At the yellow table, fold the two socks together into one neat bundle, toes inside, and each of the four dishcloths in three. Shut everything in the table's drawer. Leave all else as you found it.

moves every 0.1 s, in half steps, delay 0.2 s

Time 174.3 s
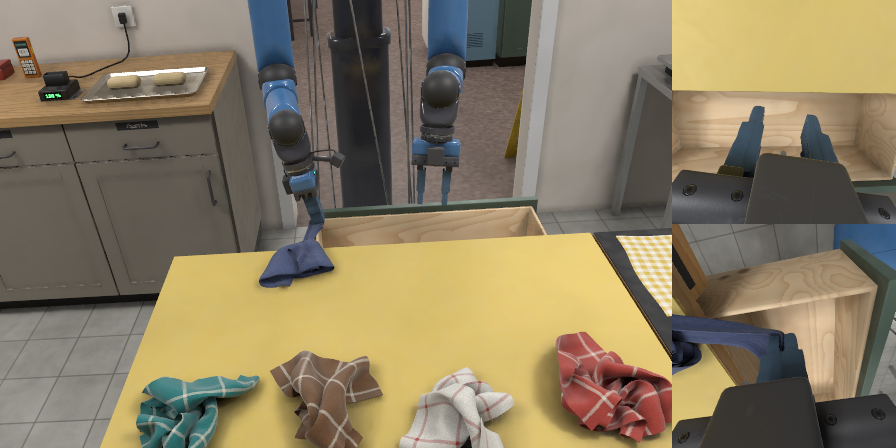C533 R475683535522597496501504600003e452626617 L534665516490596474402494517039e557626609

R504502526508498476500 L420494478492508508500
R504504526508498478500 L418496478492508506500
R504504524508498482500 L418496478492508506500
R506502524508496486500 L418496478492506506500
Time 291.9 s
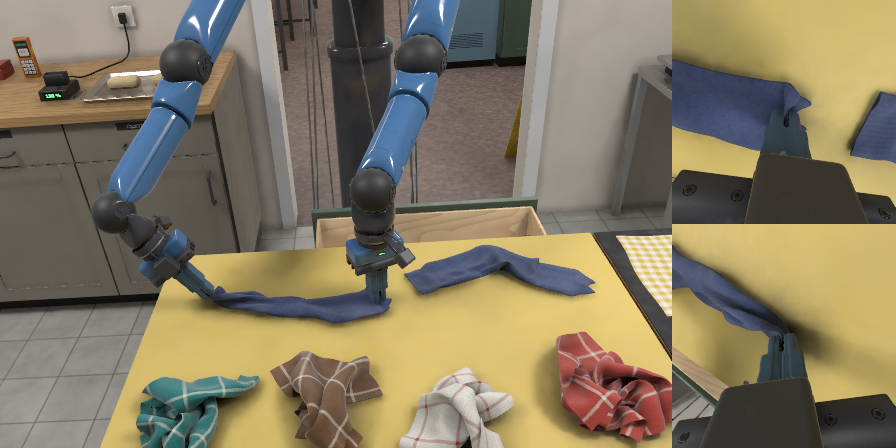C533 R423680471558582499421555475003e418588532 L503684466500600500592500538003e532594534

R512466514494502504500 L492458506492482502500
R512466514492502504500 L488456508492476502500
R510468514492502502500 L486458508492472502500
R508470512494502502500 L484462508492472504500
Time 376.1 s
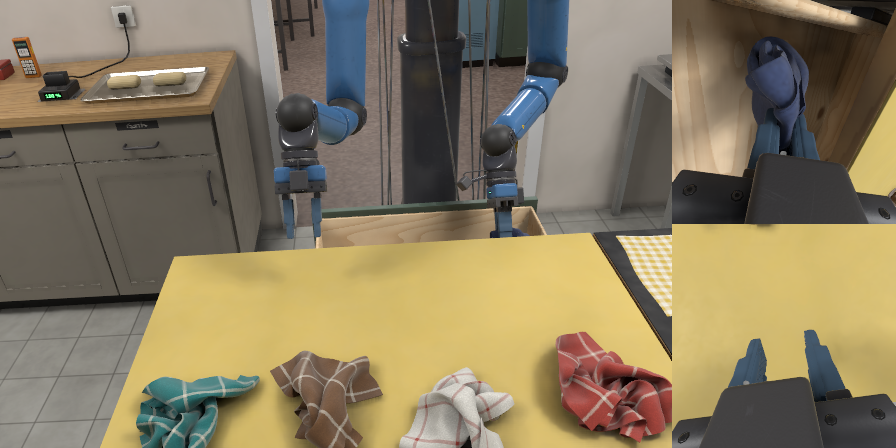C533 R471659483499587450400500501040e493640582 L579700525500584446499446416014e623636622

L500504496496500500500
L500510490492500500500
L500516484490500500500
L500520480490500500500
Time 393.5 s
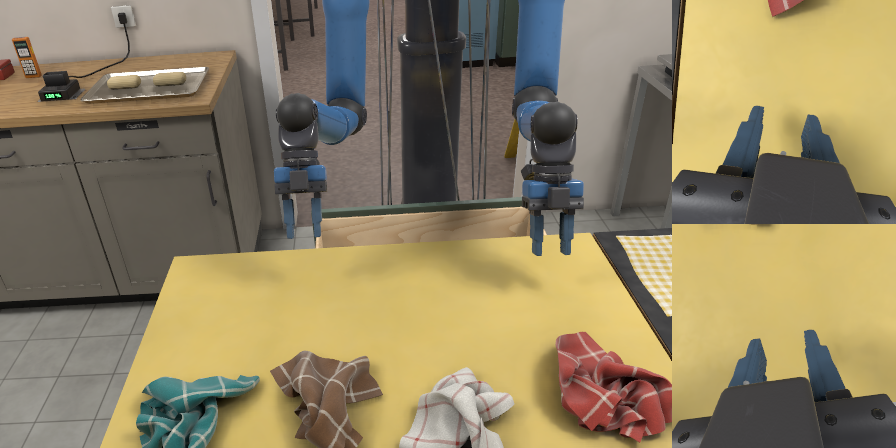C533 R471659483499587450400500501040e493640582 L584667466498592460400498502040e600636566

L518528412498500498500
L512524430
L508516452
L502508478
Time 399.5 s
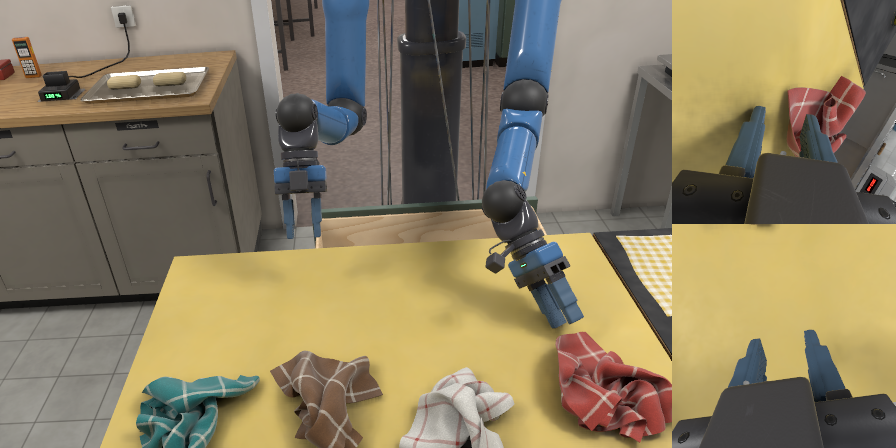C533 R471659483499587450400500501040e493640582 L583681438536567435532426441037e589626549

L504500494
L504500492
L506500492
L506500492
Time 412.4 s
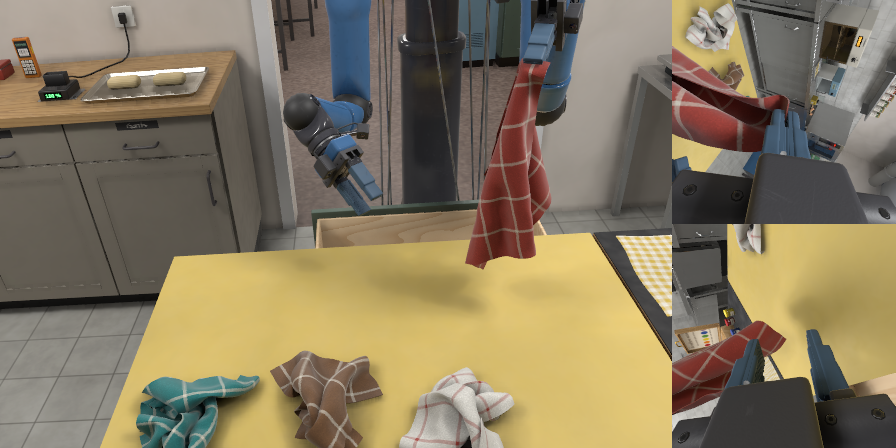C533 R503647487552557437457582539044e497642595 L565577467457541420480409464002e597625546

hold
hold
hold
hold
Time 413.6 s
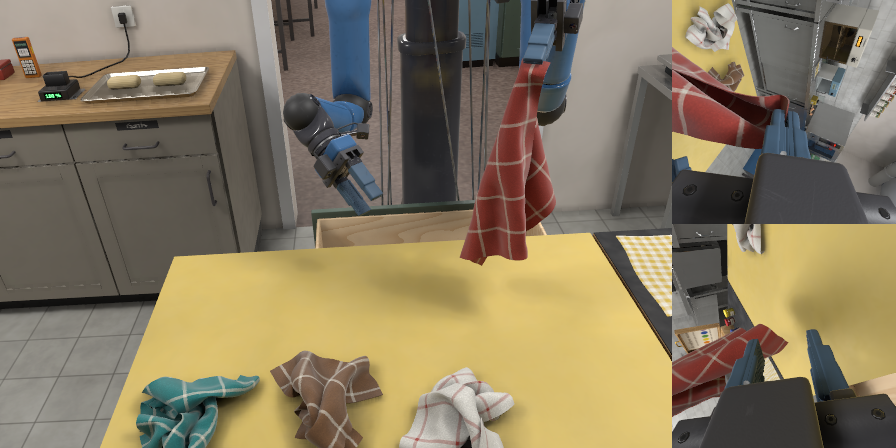C533 R503647487552557437457582539044e497642595 L565577467457541420480409464002e597625546

hold
hold
hold
hold
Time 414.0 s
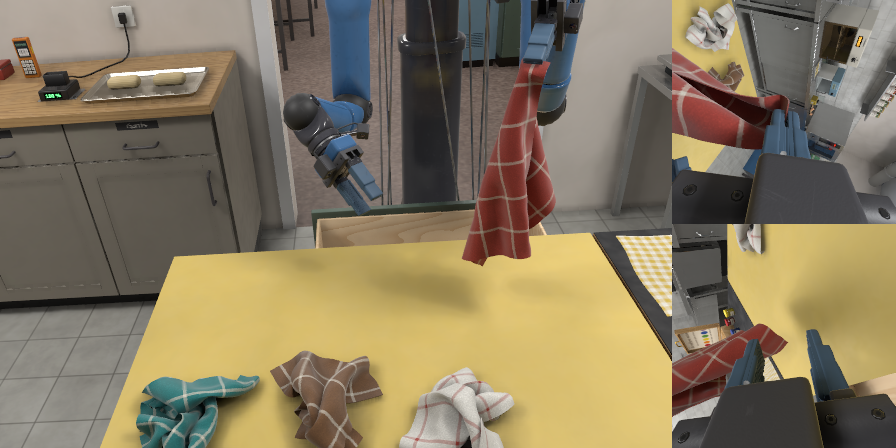C533 R503647487552557437457582539044e497642595 L565577467457541420480409464002e597625546

hold
hold
hold
hold
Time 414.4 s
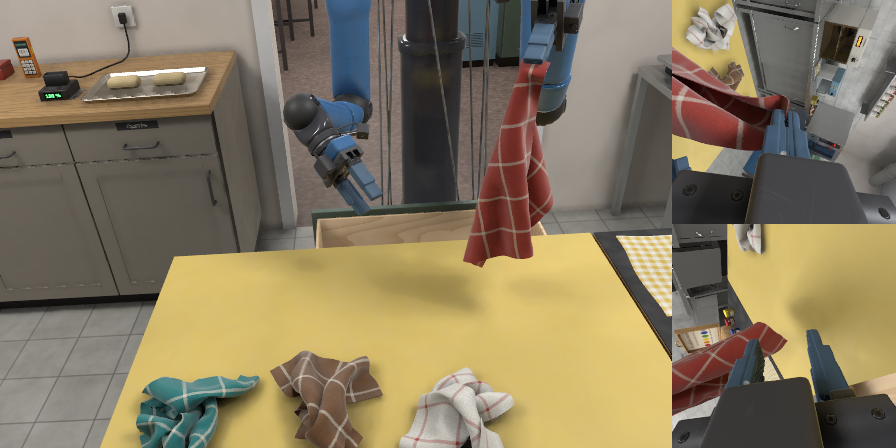C533 R503647487552557437457582539044e497642595 L565577467457541420480409464002e597625546

hold
hold
hold
hold
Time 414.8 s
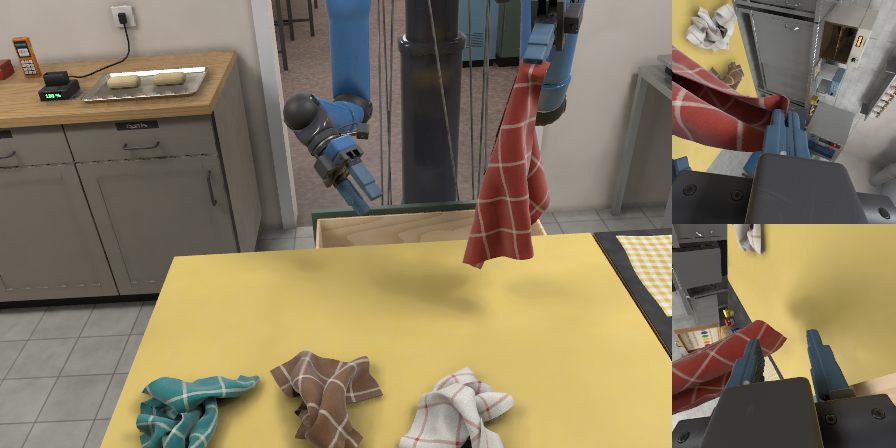C533 R503647487552557437457582539044e497642595 L565577467457541420480409464002e597625546

hold
R506496500496492502500
R510494498492484506500
R514492496488478508500
R520488496486472508500
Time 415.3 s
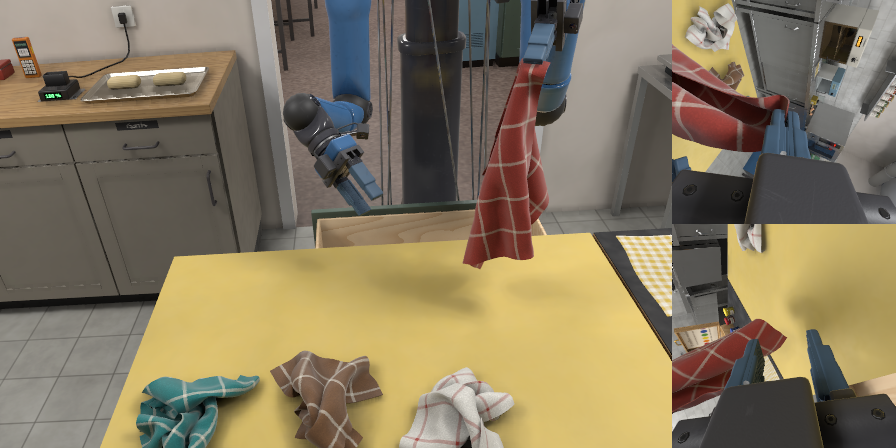C533 R504646487553557437456582536044e497642595 L565577467457541420480409464002e597625546

R522488496484468508500
R522488496482468508500
R522488496482470508500
R522488496484470506497
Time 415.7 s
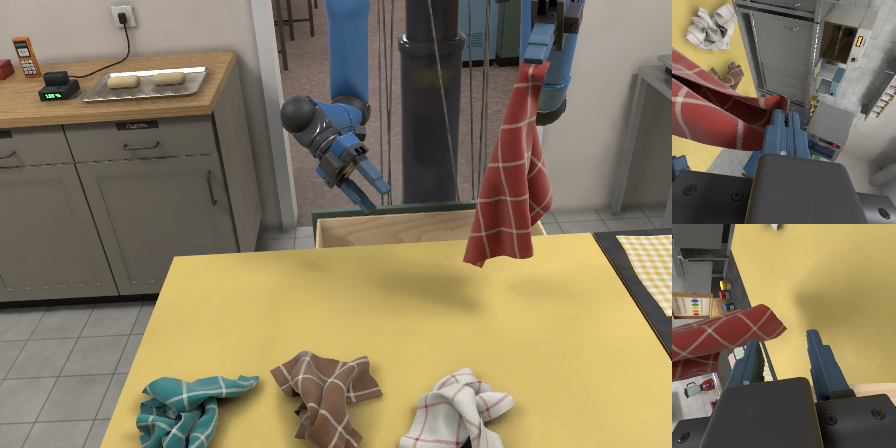C533 R508644487562554443445582518044e496641591 L565577467457541420480409464002e597625546

R522488496482470506500
R522488496480472506500
R522488496482472506500
R522488496482474504500
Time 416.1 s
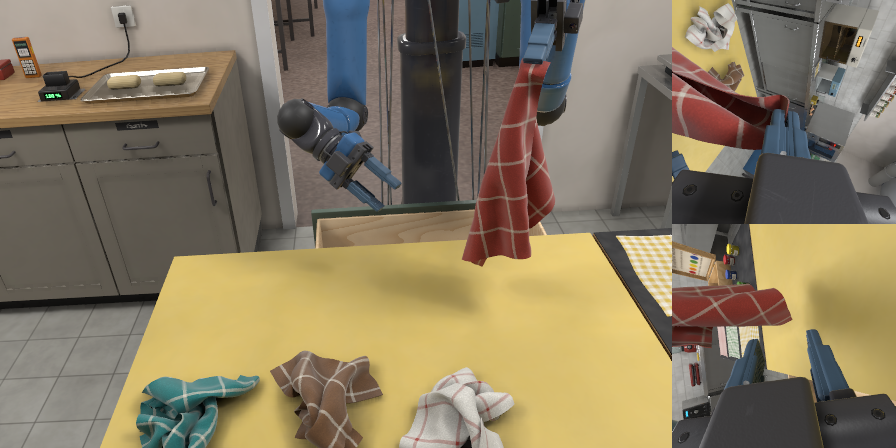C533 R513641485573550453439579490042e494640584 L565577467457541420480409464002e597625546

R522488496480474504500
R522488498478474504500
R524488496476476502500
R524488498476476500500
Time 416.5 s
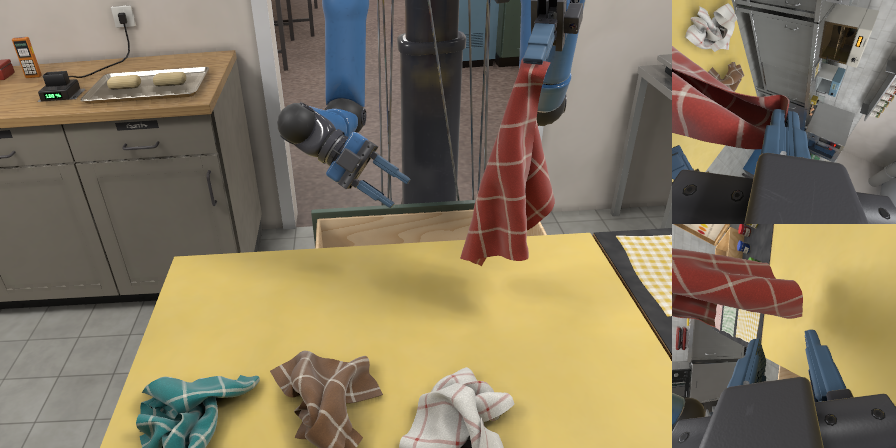C533 R518639484579547460440574469041e493640580 L565577467457541420480409464002e597625546

R524488498476478500500
R524488496476478498497
R524488496476478498500
R524488498476478498500
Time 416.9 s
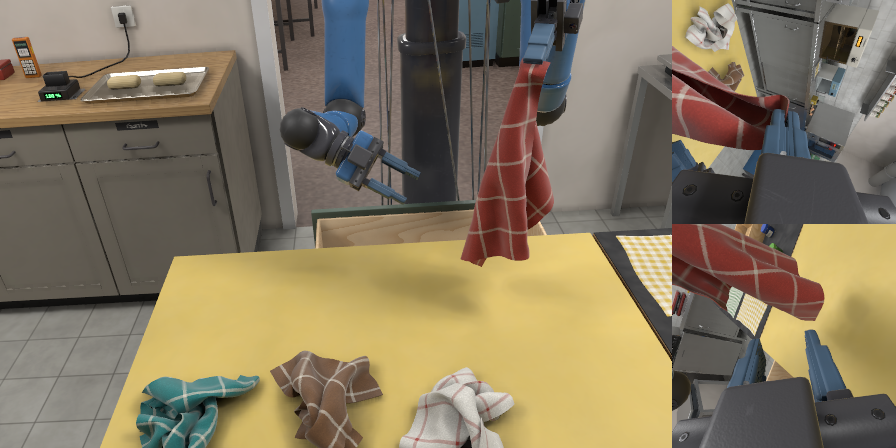C533 R523637484585541467447565445041e492639576 L565577467457541420480409464002e597625546

R524488498474478498500
R524488498474478496500
R526488498476478496500
R526488496476478496500
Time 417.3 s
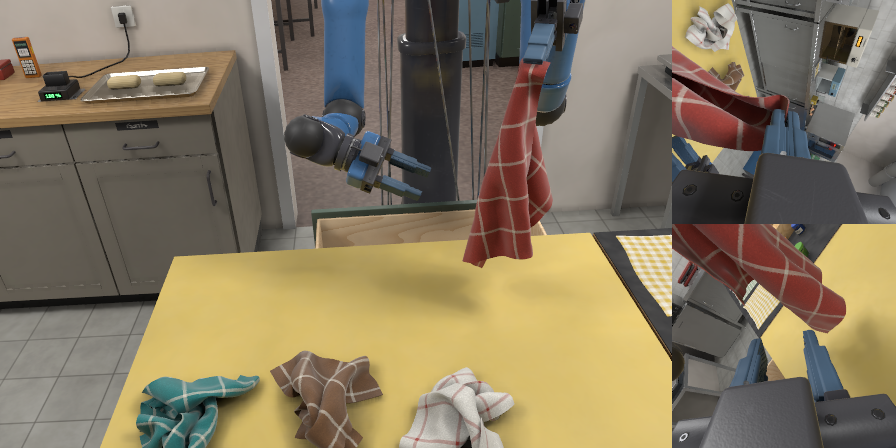C533 R528634483591534475460553426038e492638572 L565577467457541420480409464002e597625546

R526488496476478496500
R526488498474478496497
R526488498474478494500
R526488498476476494500
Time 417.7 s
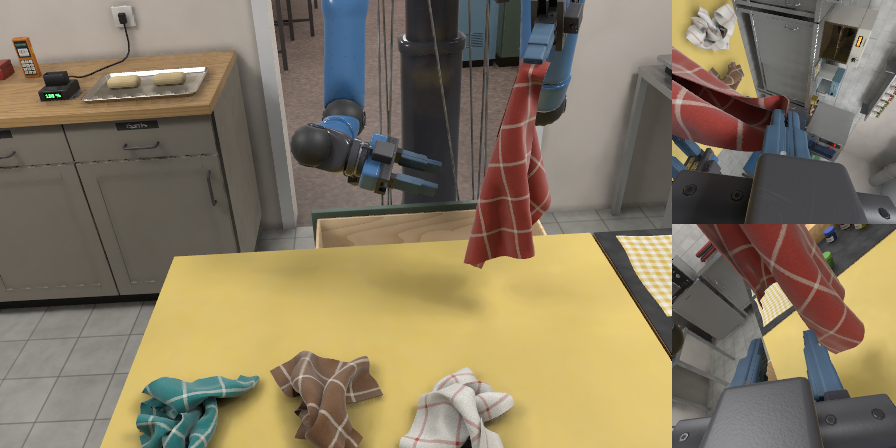C533 R535631482595527487477536410038e493635565 L565577467457541420480409464002e597625546

R526488498476476494500
R526488498474478494500
R528488498474478494500
R526488498476478494500
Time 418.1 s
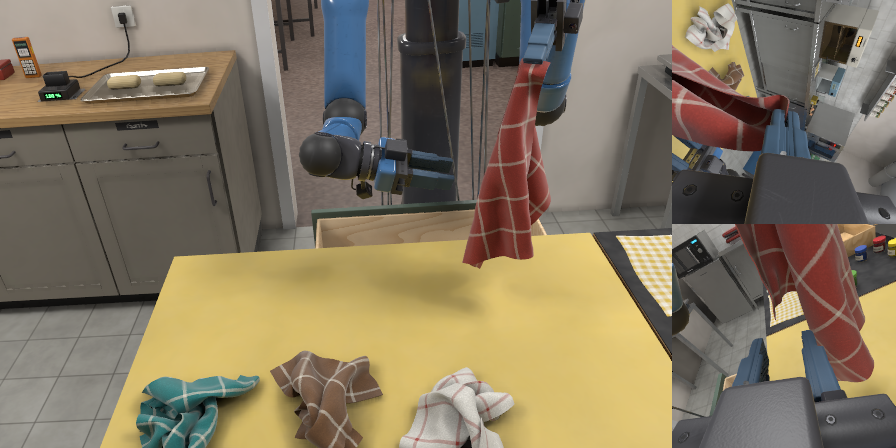C533 R541629481598521500496518402035e493632559 L565577467457541420480409464002e597625546

R520490498482482494500
R514494500488488496500
R508498500492494498500
R502498500
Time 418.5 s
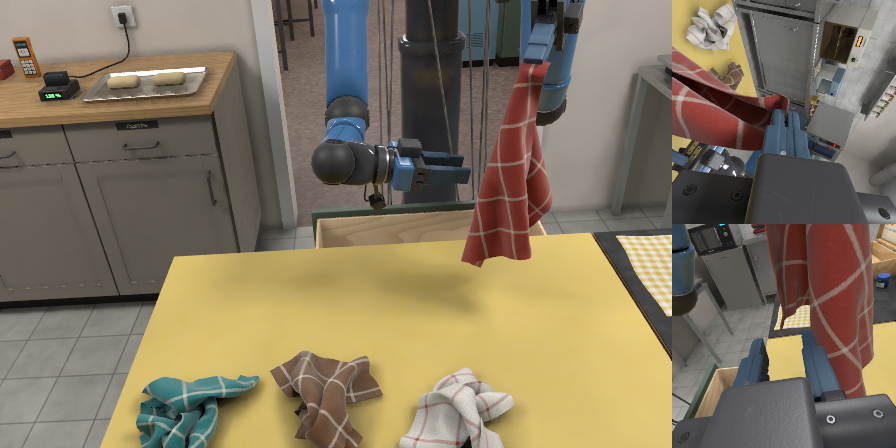C533 R546627481598517510510503401035e495630553 L565577467457541420480409464002e597625546

hold
hold
hold
hold
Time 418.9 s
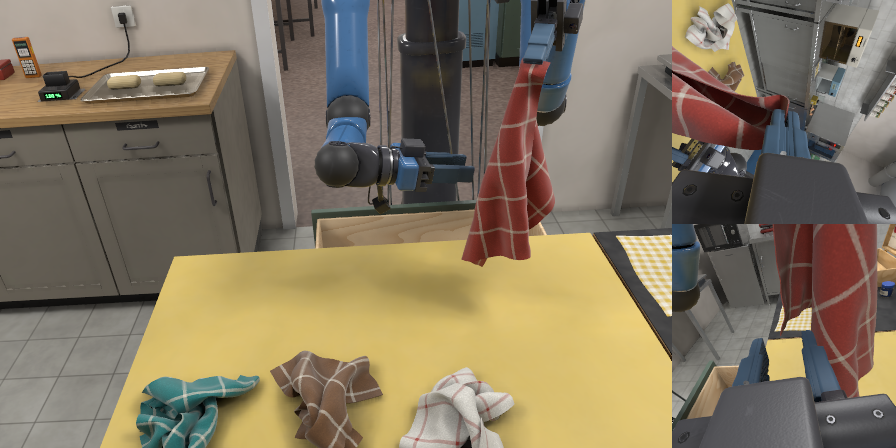C533 R547626481598517512513500401035e495629552 L565577467457541420480409464002e597625546

R506500502500500500497
R514502504500500500496
R522502506
R528502508
R530502506
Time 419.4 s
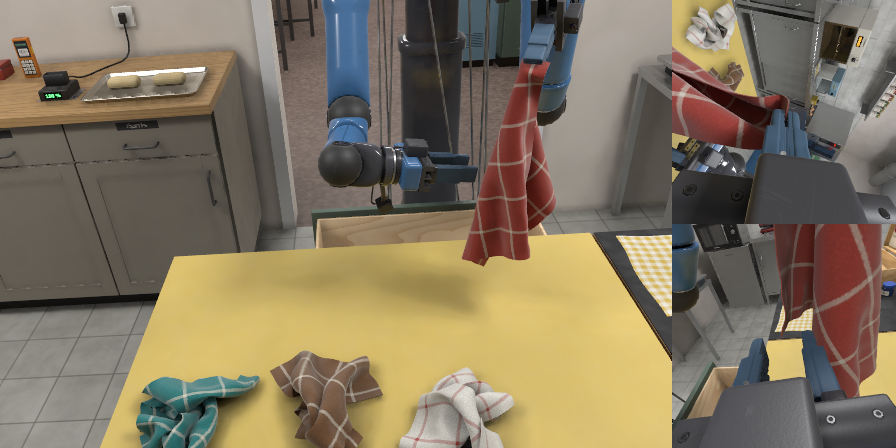C533 R549627481598517512513500401035e495629553 L565577467457541420480409464002e597625546

R530504506500500500496
R528504504
R528504504
R530502504
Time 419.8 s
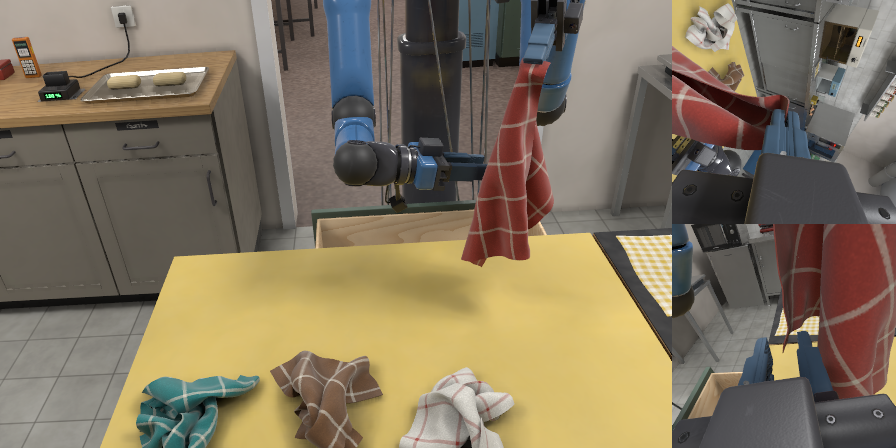C533 R555628482598517512513500401027e498630554 L565577467457541420480409464002e597625546

R530502504
R522502502
R514502500
R508500500
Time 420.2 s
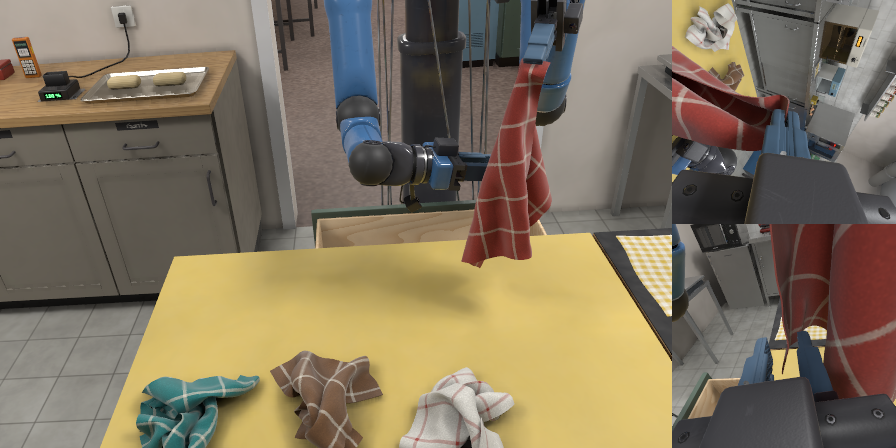C533 R562628483598517512513500401027e501631555 L565577467457541420480409464002e597625546

hold
hold
hold
hold
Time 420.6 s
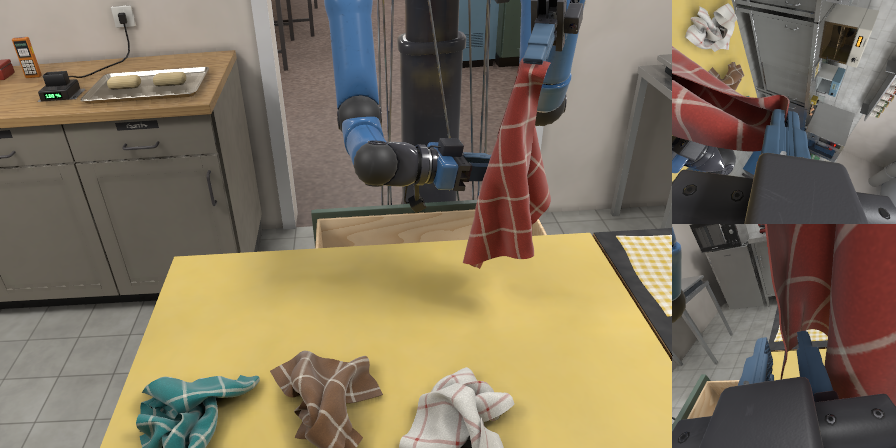C533 R563628483598517512513500401027e501630555 L565577467457541420480409464002e597625546

R500498502500500500494
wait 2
R500500500
R500500500500500500491
hold
R500500500500500500494
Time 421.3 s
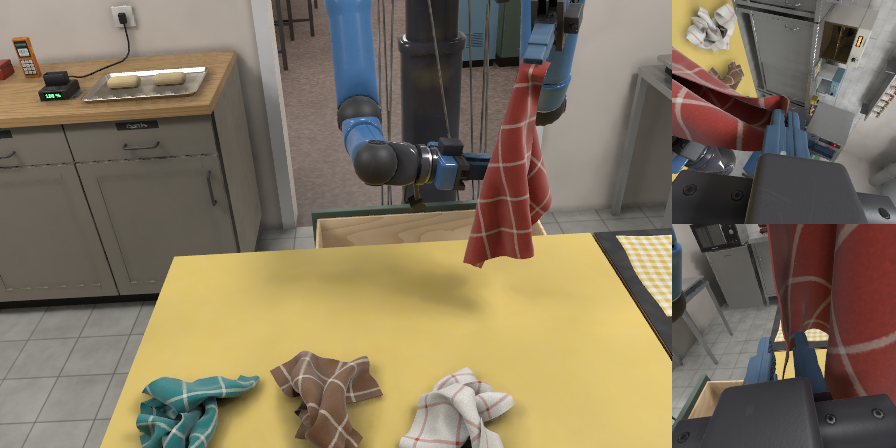C533 R563629483598517512513500401015e501631555 L565577467457541420480409464002e597625546

hold
hold
hold
hold
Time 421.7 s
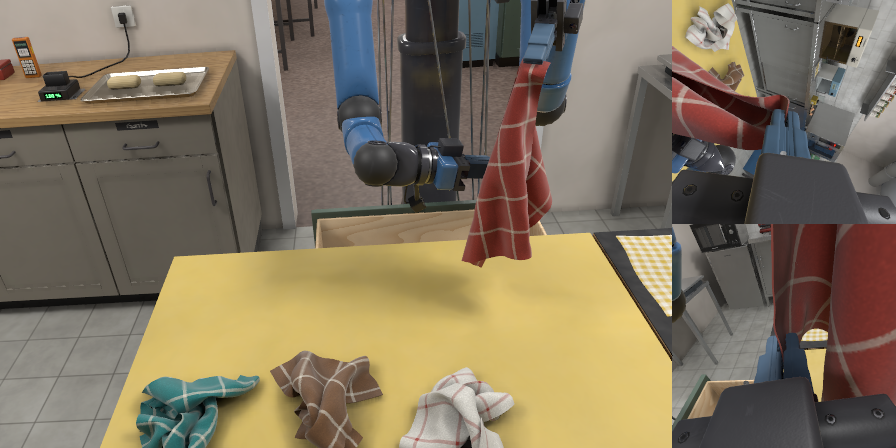C533 R563629483598517512513500401006e501630555 L565577467457541420480409464002e597625546

hold
hold
hold
hold
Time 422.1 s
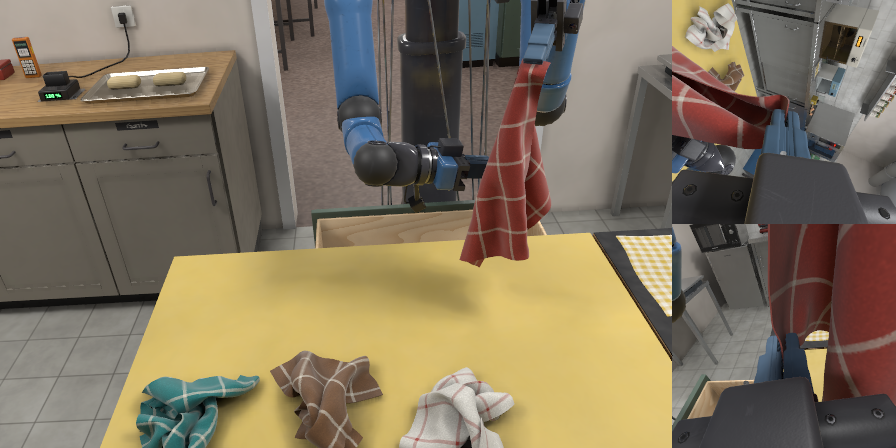C533 R563629483598517512513500401006e501630555 L565577467457541420480409464002e597625546

hold
hold
hold
hold
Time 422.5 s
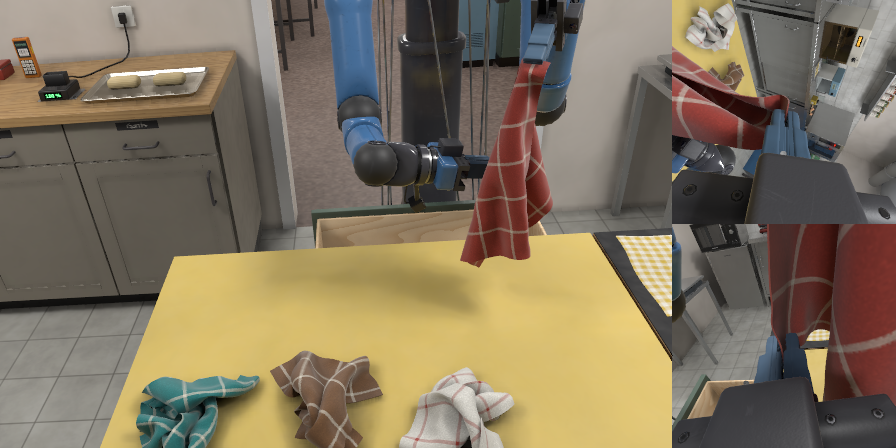C533 R563629483598517512513500401007e501630555 L565577467457541420480409464002e597625546

hold
hold
hold
hold
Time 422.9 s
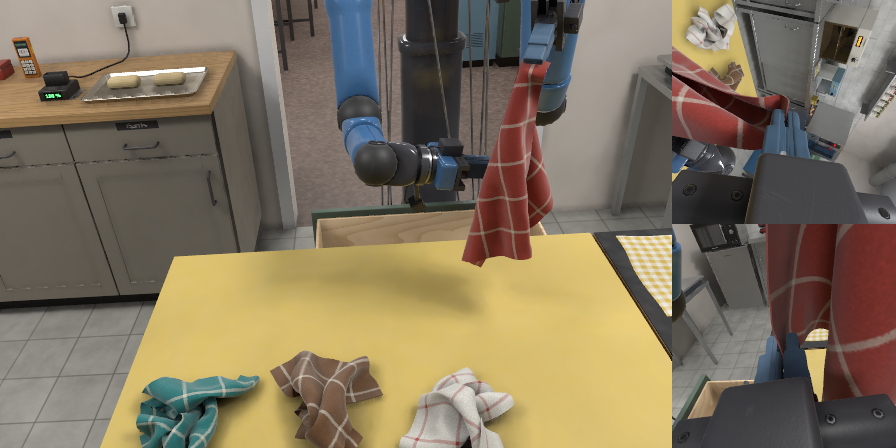C533 R563629483598517512513500401007e501630555 L565577467457541420480409464002e597625546

hold
hold
hold
hold
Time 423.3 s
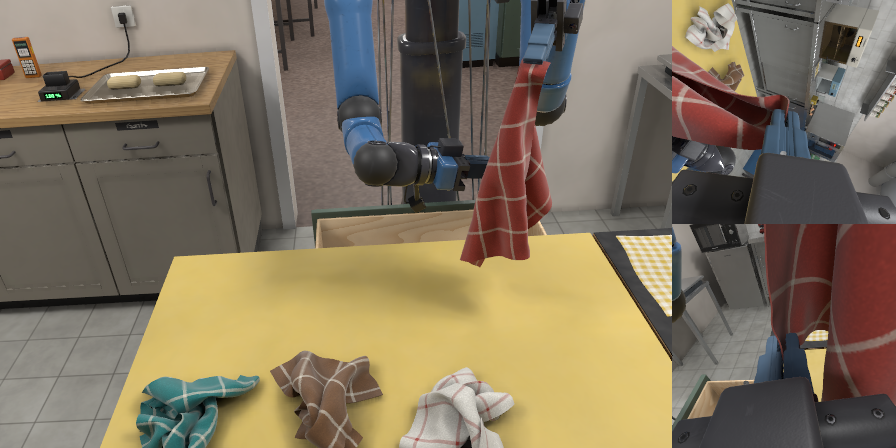C533 R563629483598517512513500401006e501630555 L565577467457541420480409464002e597625546

hold
hold
hold
hold
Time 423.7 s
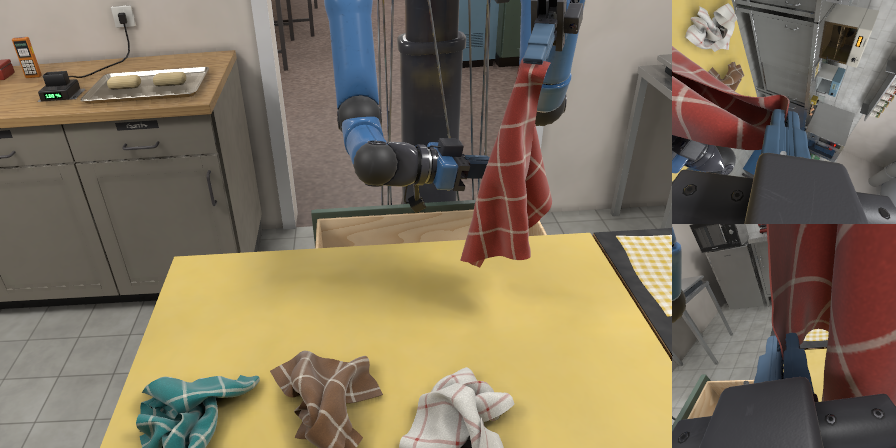C533 R563629483598517512513500401007e501630555 L565577467457541420480409464002e597625546

hold
hold
hold
hold
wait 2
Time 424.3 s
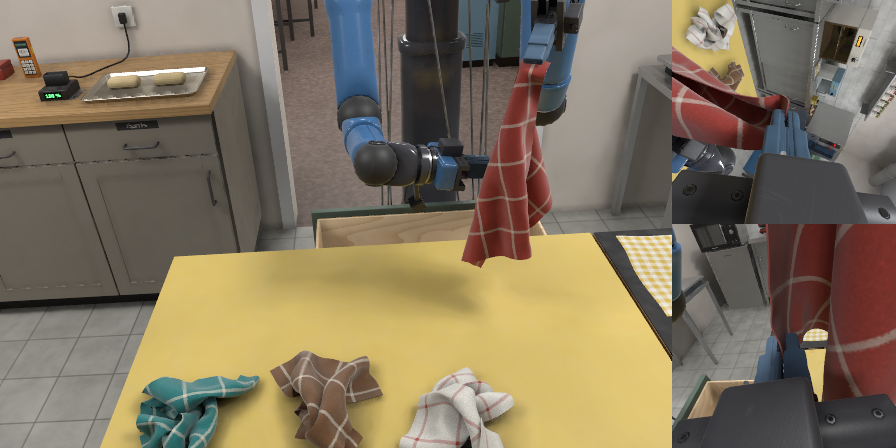C533 R563629483598517512513500401006e501630555 L565577467457541420480409464002e597625546

hold
hold
hold
hold
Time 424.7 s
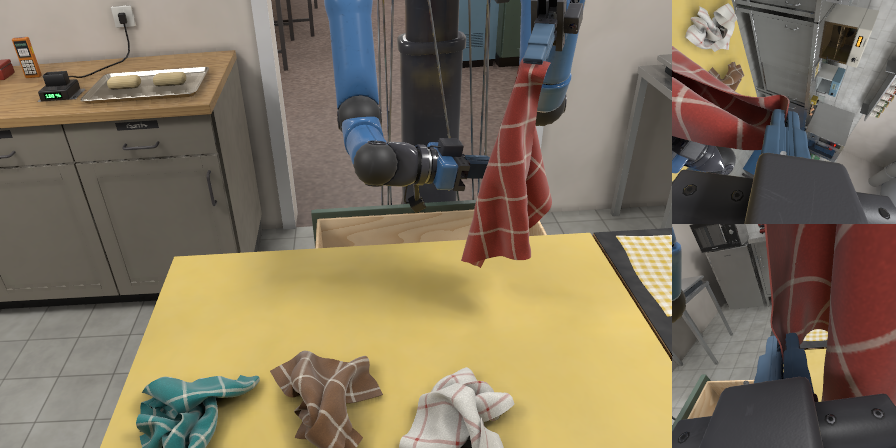C533 R563629483598517512513500401007e501630555 L565577467457541420480409464002e597625546

hold
hold
hold
hold
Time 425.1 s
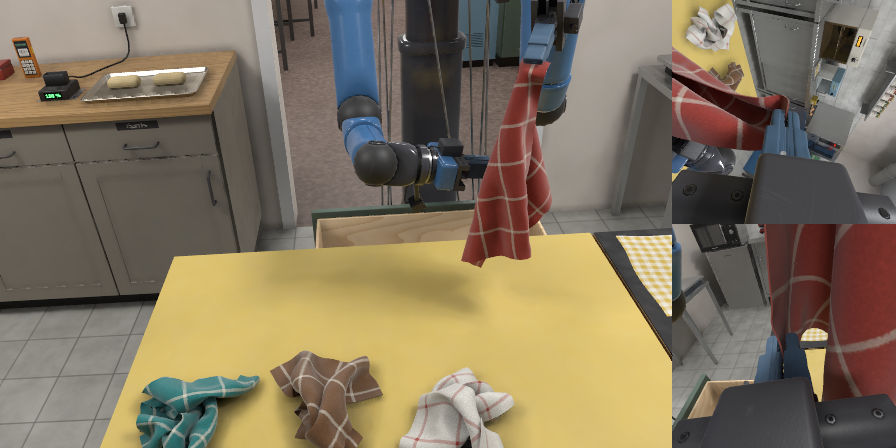C533 R563629483598517512513500401006e501630555 L565577467457541420480409464002e597625546

hold
hold
hold
hold
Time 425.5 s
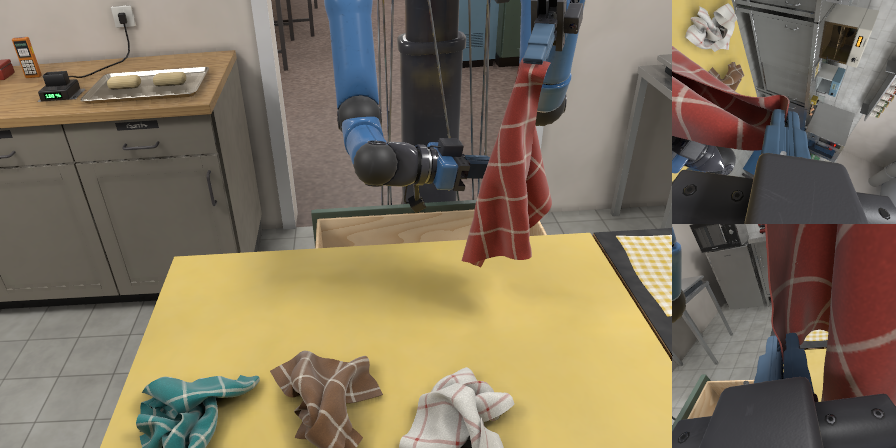C533 R563629483598517512513500401007e501630555 L565577467457541420480409464002e597625546

hold
hold
hold
hold
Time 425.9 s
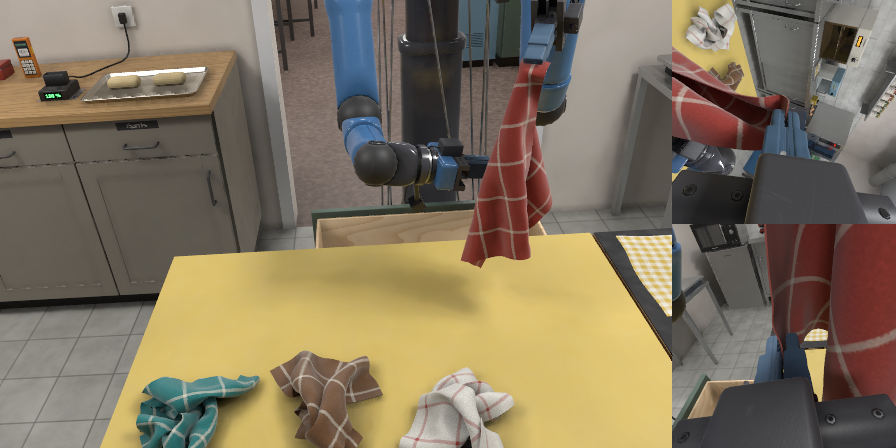C533 R563629483598517512513500401007e501630555 L565577467457541420480409464002e597625546

hold
hold
hold
hold
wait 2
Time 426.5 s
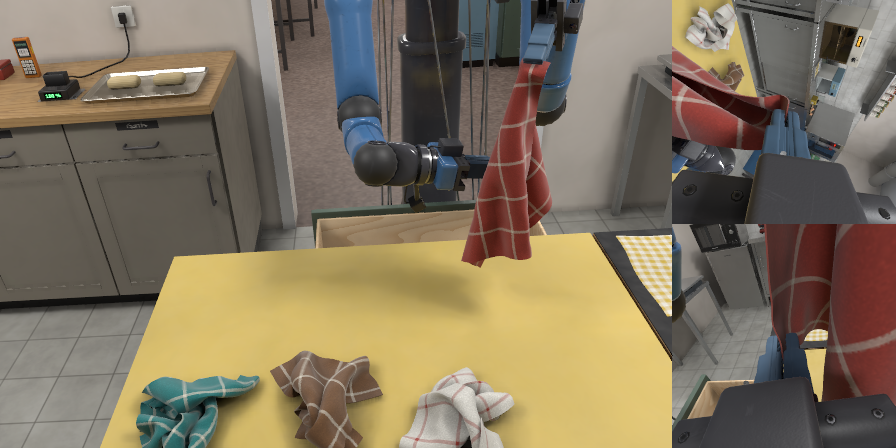C533 R563629483598517512513500401007e501630555 L565577467457541420480409464002e597625546

hold
hold
hold
hold
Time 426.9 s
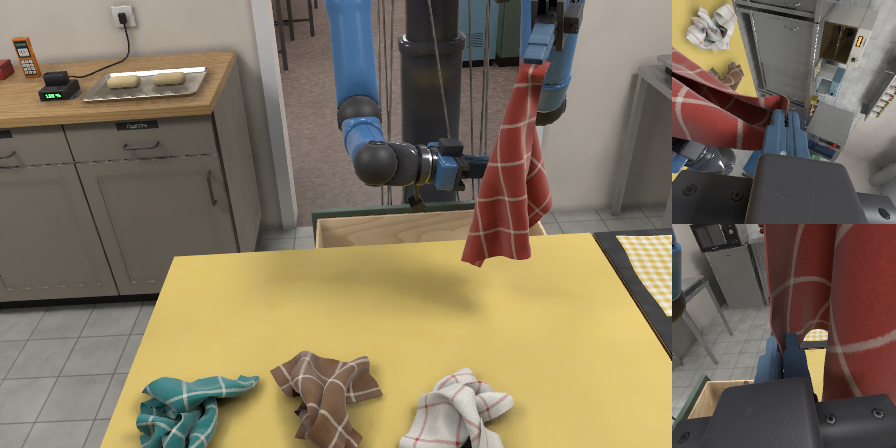C533 R563629483598517512513500401007e501630555 L565577467457541420480409464002e597625546

hold
hold
hold
hold
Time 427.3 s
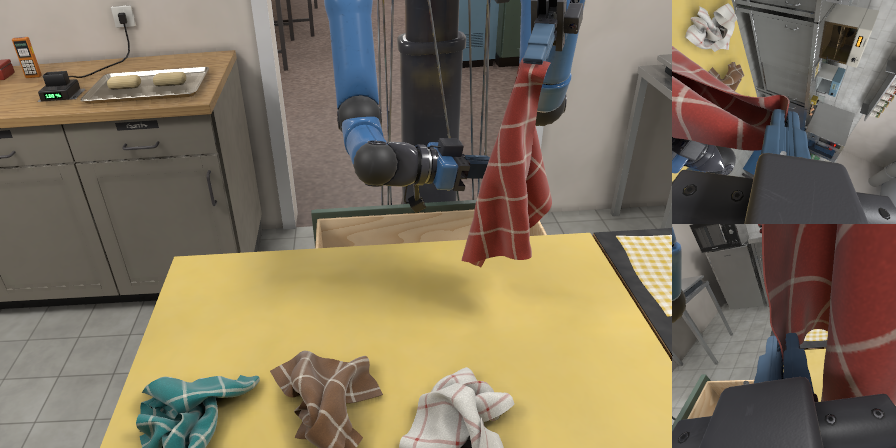C533 R563629483598517512513500401007e501630555 L565577467457541420480409464002e597625546

hold
hold
hold
R492494498496504506500 L504500500500498500500
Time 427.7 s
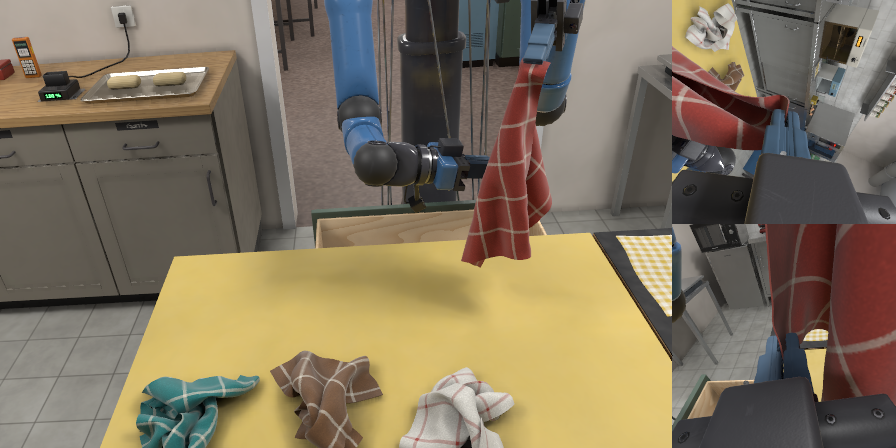C533 R563629483598517512513500401007e501630555 L565577467457541420480409464002e597625546

R482488494492508512500 L508502500500496500500
R476482492488510516500 L512506498502494500500
R472478490486512520500 L514508498504492500500
R470478490484514522500 L514508498504490498500
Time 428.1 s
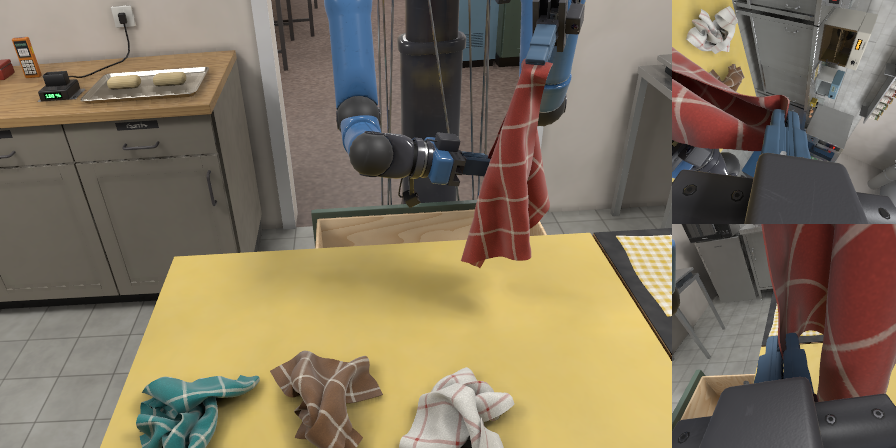C533 R560627482597523508509496400007e500631555 L567577467458542419481409463002e597626546

R470478488484514524500 L514508498502490498500
R472478488484514524500 L514508498502492500500
R472478488484514522500 L516508498504492500500
R474478488484514522500 L516508496504490498500
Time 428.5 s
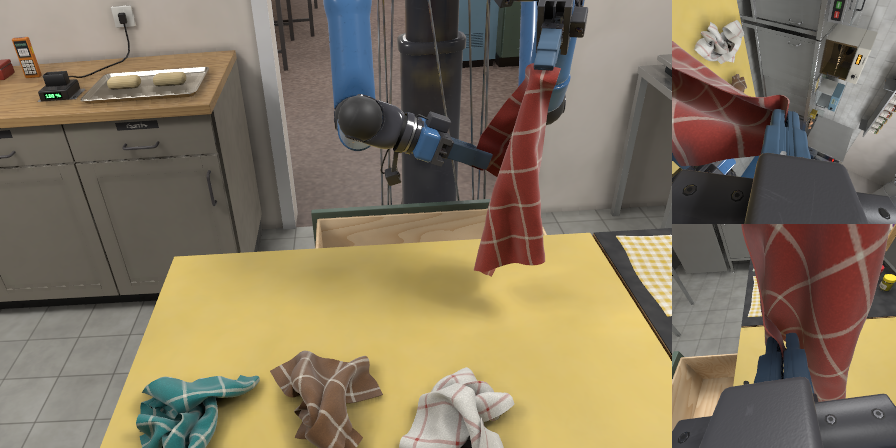C533 R554622479591540494500485401007e499631556 L570579466464544418483410459002e597626547

R474478488482514522500 L514508496502490498500
R474478488484514522500 L514508498504492498500
R476478488484514522500 L514510498504492500500
R478476488484514524500 L514510498504490500500
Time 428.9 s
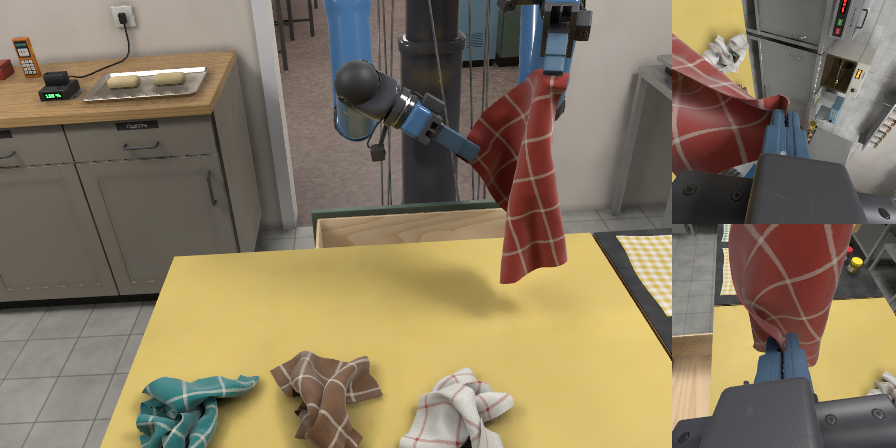C533 R547617476580555476492471405007e499631555 L573582465471547417485412455002e597626547

R480476488484514524500 L514510498504490498500
R480478488484514522500 L512510498502492498500
R480478486482514522500 L512510498502492500500
R482478486482514524500 L514512498504490500500
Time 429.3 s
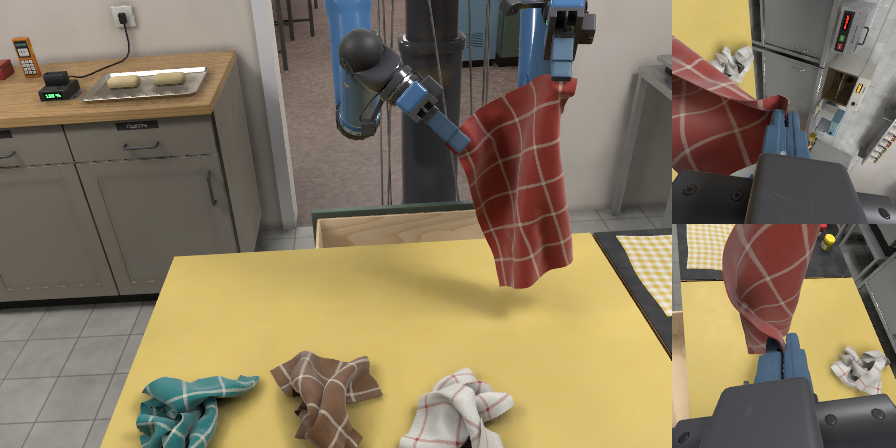C533 R543612474568563463489459410007e500630554 L576584464477549416488413452002e597627548

R482478488484516524500 L514512498504490498500
R482476488484516522500 L512512496504490498500
R482476486484514522500 L512512496504490500500
R484478486484514522500 L514510498504492500500
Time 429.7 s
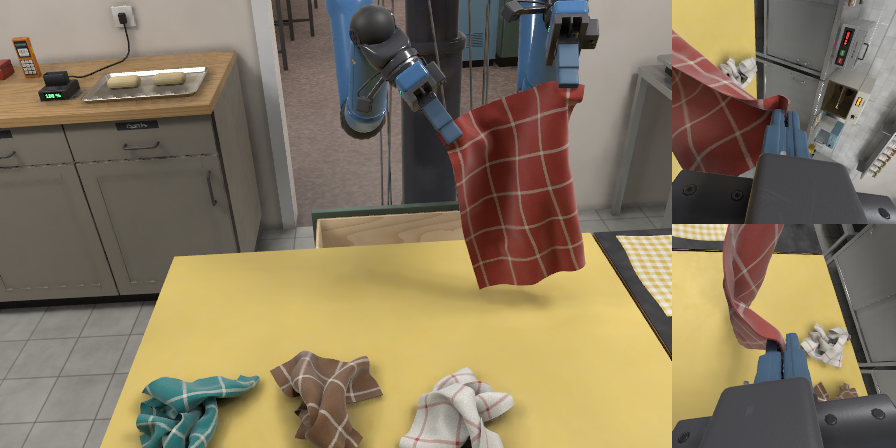C533 R538608471551568448487446417007e503629553 L579586464483551416490414450002e596627549

R484478486484514524500 L514510498504492498500
R484476486484514524500 L512512498504490498500
R486476486484514522500 L512512498502490500500
R486476486482516522500 L512512498502490500500
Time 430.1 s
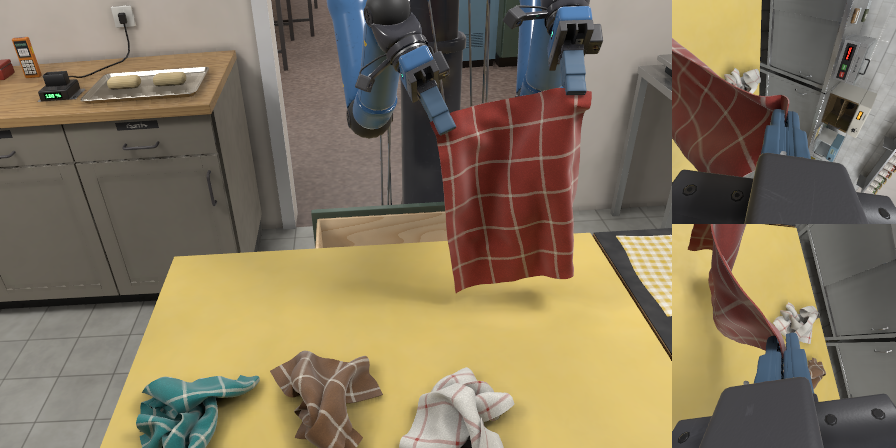C533 R535602468532569435490434426007e507628551 L582589463489554417493416446002e596627549

R486478486482516524500 L512512498504492500500
R488478486484514524500 L512514498504492498500
R490478486484514522500 L510514496504490498500
R492482488486512516500 L508510498502492500500
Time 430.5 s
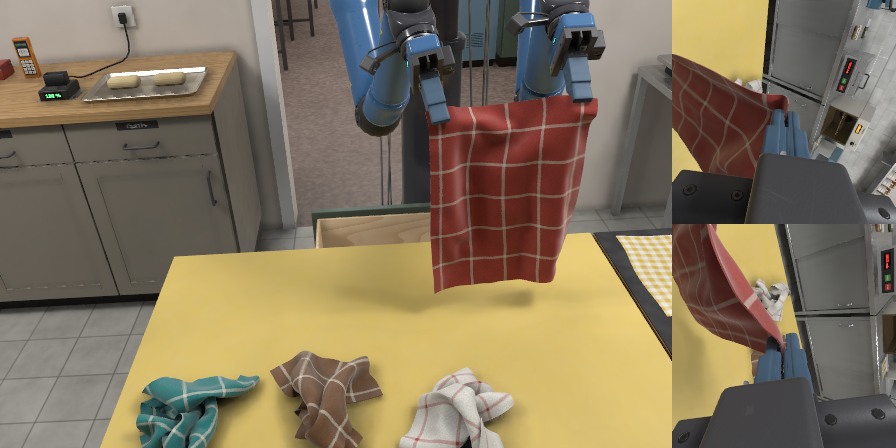C533 R531597464510563423495423437007e513627551 L585593462496556417497417444002e596628551

R494488494492508512500 L504506500502496500500
R496494498 L502502500
R500498500498500502500
hold
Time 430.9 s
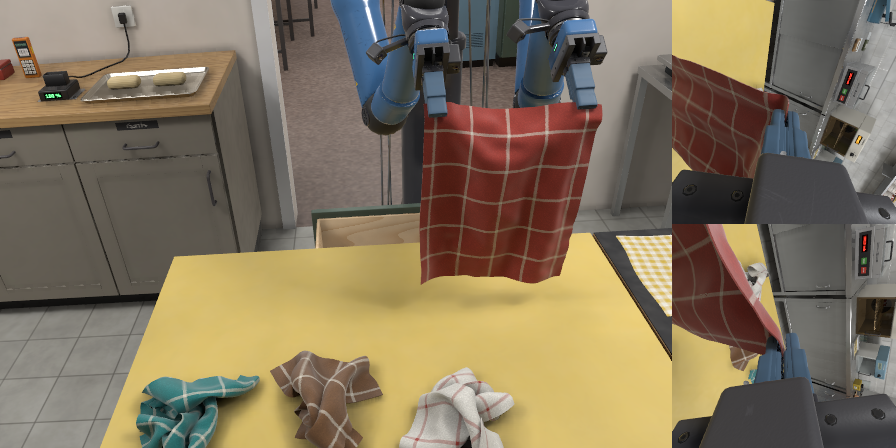C533 R530594462499558418499418442007e515627552 L586594462499557418499418443002e596628551

hold
hold
hold
hold
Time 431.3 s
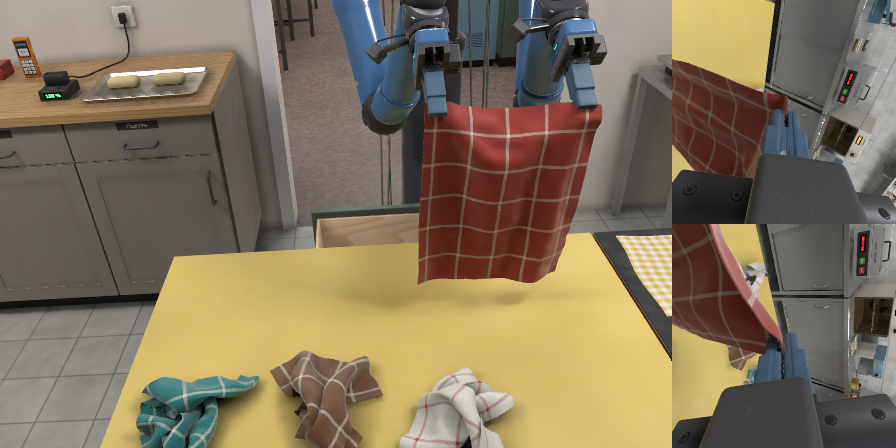C533 R530594462499557418500418443007e515627552 L586594462499558418499418442002e596628551

hold
hold
hold
hold
